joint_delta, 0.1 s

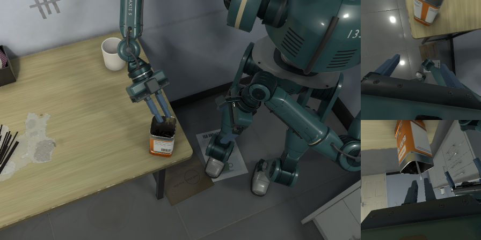R joints 7 109 -45 119 -6 30 70, 358 -328 175, 41 68 -61, -86 51 -1, 18. L joints 50 -5 -77 107 -136 97 30, 285 -160 129, 12 -30 -95, -92 -39 0, 104. Torso joints 385. Camera 847 -150 1054, -49 -12 -86, -36 93 7

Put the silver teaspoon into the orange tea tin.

R573556418493552566447540
